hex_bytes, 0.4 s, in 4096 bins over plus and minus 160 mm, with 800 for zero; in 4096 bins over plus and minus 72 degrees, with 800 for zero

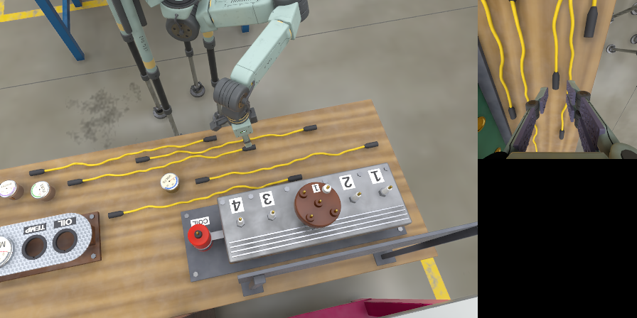R 14 936 464, 16 99 2, -24 2 97, 33. Base. Camera 1022, -1 92 38, 100 1 0

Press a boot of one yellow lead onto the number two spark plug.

8107DF8367E37E9824BA9800800800
